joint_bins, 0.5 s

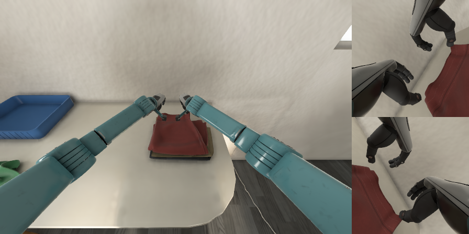R joints 68 5 -61 53 9 -42 37, 738 -52 106, 43 -8 -90, 87 31 39, 44, tips 15 17 124, 21 76 125, 4 76 126. L joints 66 11 -57 57 12 -40 33, 739 87 104, 43 4 -90, -86 31 -40, 42, tips 15 -18 125, 21 -76 125, 4 -75 126. Torso joints 297. Base. Head 0 42. Camera 156 0 559, 74 0 -67, 0 -100 0

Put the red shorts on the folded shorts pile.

130 137 125 146 126 122 134 122 128 128 127 128 128 128 128 128 128 129 135 129 144 124 122 131 119 128 128 128 128 128 128 128 128 128 129 128 128 128 128 128
